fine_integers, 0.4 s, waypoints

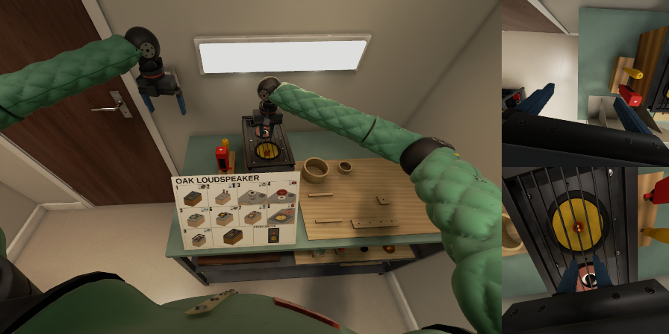R 781 33 208, 0 0 -100, -23 97 0, 27. L 705 392 355, 0 0 -100, 0 -100 0, 110. Base. Camera 141 15 781, 62 8 -78, 13 -99 0
78055,3279,20786,-3644,31191,-14,2747,70515,39176,35532,31403,3,-40,11000,0,0,0

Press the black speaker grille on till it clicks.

77905,3250,19197,-3642,31196,11,2746,70531,39224,35508,31414,7,-44,11000,-1,-1,-2
